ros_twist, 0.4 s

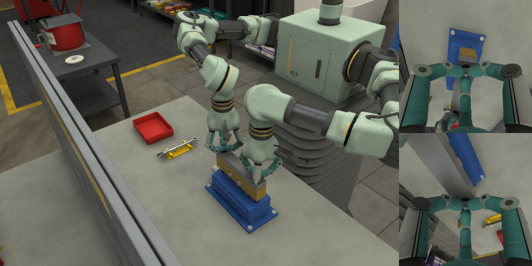R 468 34 163, 0 0 -100, 50 -87 0, 8, tips 0 -12 132, 10 6 132, -10 6 132. L 467 185 164, 0 0 -100, 75 66 0, 8, tips 0 13 132, 10 -5 132, -10 -6 132. Base. Camera 893 621 777, -40 -69 -60, -83 55 -7

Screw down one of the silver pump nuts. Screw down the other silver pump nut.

right_twist: {linear: {x: 0.003, y: -0.002, z: 0.000}, angular: {x: 0.00, y: 0.01, z: -1.95}}
right_gripper: {position: 0.000}
right_thumb: {thumb_x: 0.000, thumb_y: 0.005, thumb_z: -0.003}
right_index: {index_x: -0.008, index_y: -0.005, index_z: -0.008}
right_middle: {middle_x: 0.008, middle_y: -0.005, middle_z: -0.008}
left_twist: {linear: {x: 0.000, y: 0.000, z: 0.000}, angular: {x: 0.00, y: 0.00, z: -2.00}}
left_gripper: {position: 0.000}
left_thumb: {thumb_x: 0.000, thumb_y: 0.000, thumb_z: 0.000}
left_index: {index_x: 0.000, index_y: 0.000, index_z: 0.000}
left_middle: {middle_x: 0.000, middle_y: 0.000, middle_z: 0.000}
cmd_vel: {linear: {x: 0.000, y: 0.000}, angular: {z: 0.000}}
